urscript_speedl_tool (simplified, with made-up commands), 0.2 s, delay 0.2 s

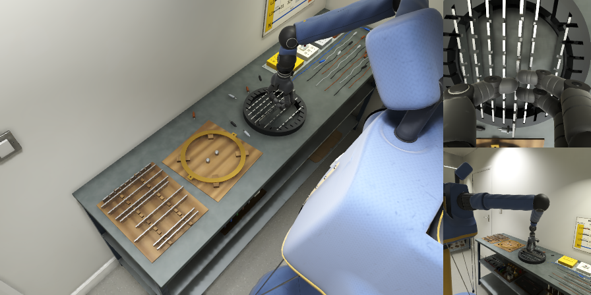R 266 1166 1170, -1 100 1, 74 1 -68, 0, tips 0 -11 159, 15 9 160, -15 9 160. Camera 1233, 0 79 62, 100 0 0

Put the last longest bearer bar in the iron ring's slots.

speedl(in_tool([0.002, -0.008, 0.011, 0.00, 0.00, 0.00]), a=5)
rq_move(255)
set_thumb([0.000, 0.000, 0.000])
set_index([0.000, 0.000, 0.000])
set_middle([0.000, 0.000, 0.000])
